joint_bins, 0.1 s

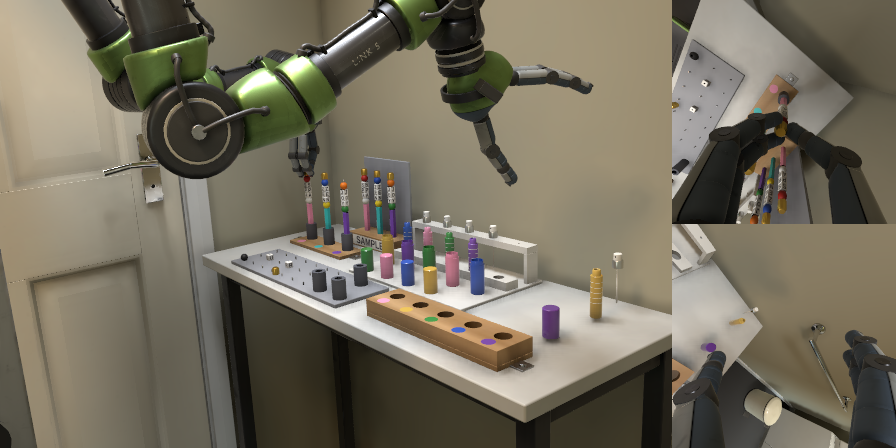R joints 16 2 118 9 -104 13, 578 -348 300, 78 -24 -58, 47 -39 79, 126, tips 0 -75 146, 12 74 147, -12 74 147. L joints 12 23 74 -14 -60 -157, 655 364 168, -1 0 -100, 86 52 -1, 1, tips 0 10 145, 12 -10 147, -12 -6 145. Torso joints 779. Base. Camera -174 -952 416, 55 80 -24, 81 -58 -7

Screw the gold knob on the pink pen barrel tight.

128 128 128 128 128 128 255 128 128 128 128 128 128 128 128 128 128 128 128 128 128 128 0 128 128 128 128 128 128 128 128 128 128 128 128 128
